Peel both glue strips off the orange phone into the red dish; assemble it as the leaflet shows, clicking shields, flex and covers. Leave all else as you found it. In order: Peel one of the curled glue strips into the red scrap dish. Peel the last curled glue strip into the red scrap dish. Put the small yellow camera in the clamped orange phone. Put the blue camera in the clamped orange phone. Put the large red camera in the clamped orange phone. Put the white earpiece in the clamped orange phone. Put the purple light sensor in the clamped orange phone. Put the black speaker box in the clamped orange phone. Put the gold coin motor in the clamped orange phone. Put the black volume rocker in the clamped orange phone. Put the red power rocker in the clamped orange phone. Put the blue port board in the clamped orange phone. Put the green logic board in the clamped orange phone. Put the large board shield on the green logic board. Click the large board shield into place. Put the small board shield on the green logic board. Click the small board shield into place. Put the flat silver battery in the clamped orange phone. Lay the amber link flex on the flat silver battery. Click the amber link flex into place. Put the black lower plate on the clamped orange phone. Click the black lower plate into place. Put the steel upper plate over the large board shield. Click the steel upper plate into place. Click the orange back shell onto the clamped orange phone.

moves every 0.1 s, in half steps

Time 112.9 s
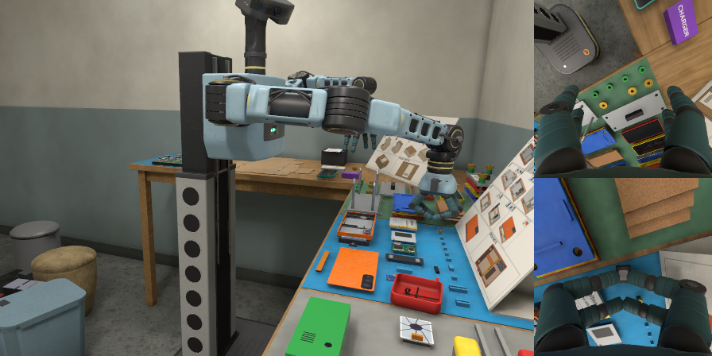C513 R607576473499600501581501442007t519489610i519512610m481506608r481494608e539505441 L586542586500600500576500565112t519566631i519434631m481434631r481566631e532485640

R384464483508482510500
R356480488509478513500
R343492497508476515500e438482407
R345496514508476517500e445488427
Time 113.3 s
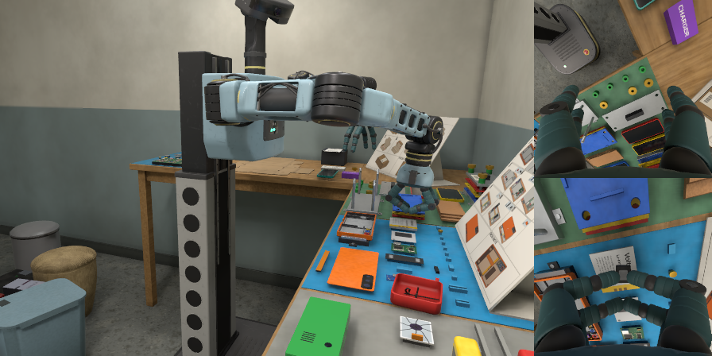C513 R588571471494600504587507451007t519489610i519512610m481506608r481493608e530500425 L586542586500600500576500565112t519566631i519434631m481434631r481566631e532485640

R353500528508478517500e458490449
R369500539508480517500
R385502541506482514500
R404506540505486514500
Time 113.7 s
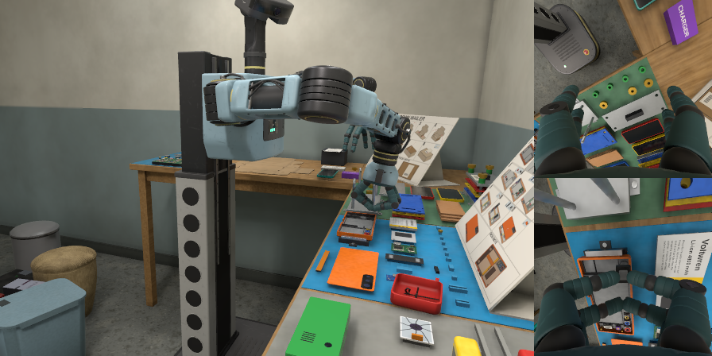C513 R568571476487599506591514460007t519489610i519512610m481506608r481493608e524499418 L586542586500600500576500565112t519566631i519434631m481434631r481566631e532485640

R423510533503488511500
R446516525
R465518515
R481516507501498502500
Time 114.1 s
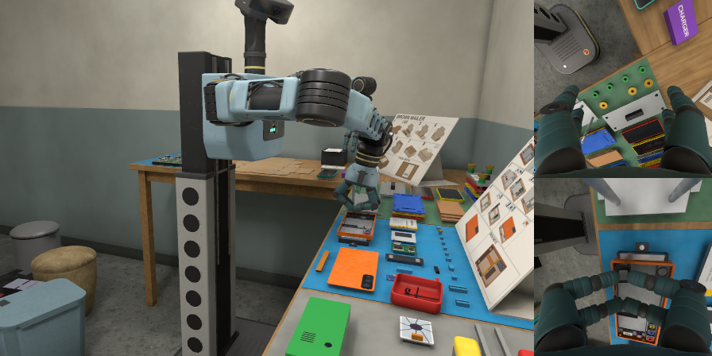C513 R556573481481598507592520467007t519489610i519512610m481506608r481493608e523500417 L586542586500600500576500565112t519566631i519434631m481434631r481566631e532485640

hold
hold
hold
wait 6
R497500497
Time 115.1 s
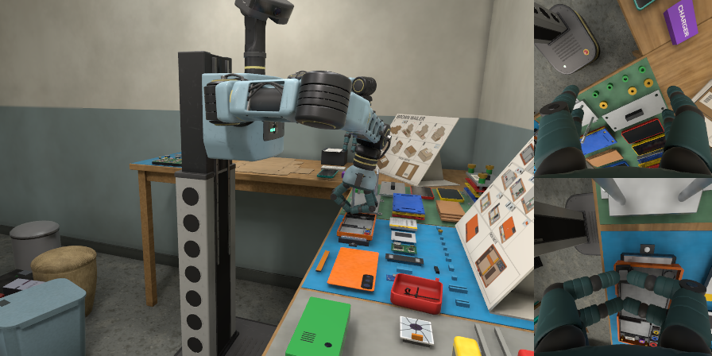C513 R555575482481598507592521467007t519489610i519512610m481506608r481493608e523501417 L586542586500600500576500565112t519566631i519434631m481434631r481566631e532485640

R497500495
R496500493
R496500493
hold
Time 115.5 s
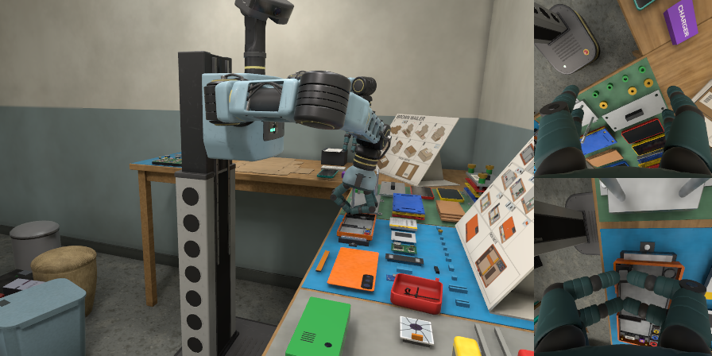C513 R555575481481598507592521467007t519489610i519512610m481506608r481493608e523501416 L586542586500600500576500565112t519566631i519434631m481434631r481566631e532485640

hold
R499500498
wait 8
R498502499
R498508499
